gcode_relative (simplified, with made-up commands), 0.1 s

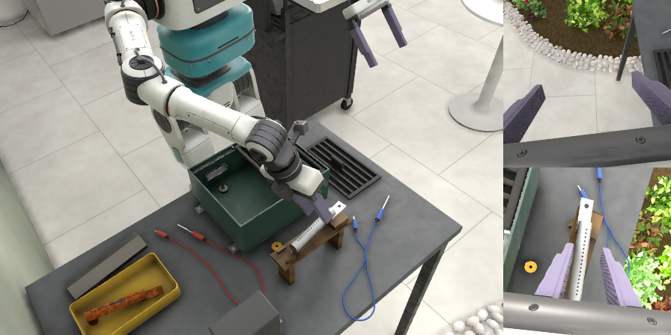R 683 -235 932, 23 31 -92, 97 4 26, 40. L 482 303 991, 67 -2 -74, -3 -100 0, 128. Base. Camera 1049 -707 1718, -53 43 -73, 69 72 -7

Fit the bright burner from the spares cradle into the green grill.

T1 G91 G1 X0.8 Y-0.6 Z-5.1
